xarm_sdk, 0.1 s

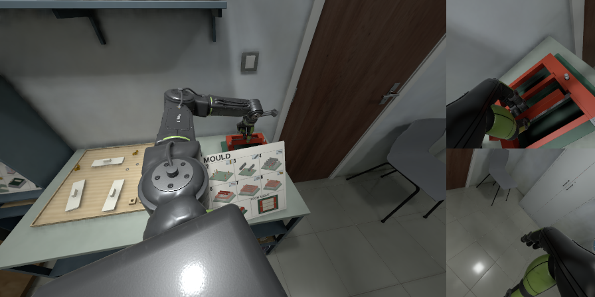R 331 -378 1210, 0 0 -100, 100 1 0, 96, tips 15 -12 123, 21 106 124, 4 106 125, -13 107 122, -28 104 102. L 422 582 926, -7 -19 -98, -29 -94 20, 5, tips 15 -36 124, 24 -56 126, 6 -56 125, -10 -43 56, -22 -42 50. Base. Head 66 43. Camera 55 76 1434, 30 67 -68, 91 -41 0
right.set_servo_cartesian([331.4, -378.1, 1210.2, 179.8, 0.0, 90.5])
right.set_gripper_position(850)
right.move_thumb(15.0, -12.1, 123.1)
right.move_index(21.1, 105.7, 124.2)
right.move_middle(4.0, 106.3, 125.3)
right.move_ring(-12.5, 106.7, 121.6)
right.move_little(-28.1, 104.4, 102.2)
left.set_servo_cartesian([422.0, 581.9, 925.9, 168.2, 0.7, -17.1])
left.set_gripper_position(47)
left.move_thumb(15.2, -35.8, 124.4)
left.move_index(24.2, -56.2, 125.7)
left.move_middle(5.5, -56.1, 125.2)
left.move_ring(-9.9, -42.9, 55.6)
left.move_little(-21.8, -42.0, 50.5)
base.move(0.0, 0.0, 0.0)
head.move(65.9, 43.1)

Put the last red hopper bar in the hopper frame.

right.set_servo_cartesian([331.1, -378.2, 1210.2, 179.8, 0.0, 90.5])
right.move_thumb(14.9, -12.0, 123.1)
left.set_servo_cartesian([422.7, 582.3, 921.2, 168.3, 0.6, -17.1])
left.set_gripper_position(0)
left.move_thumb(16.3, -49.2, 120.3)
left.move_index(22.0, -49.9, 123.3)
left.move_middle(6.0, -48.9, 122.2)
left.move_ring(-10.0, -43.2, 55.5)
left.move_little(-21.5, -42.0, 50.4)
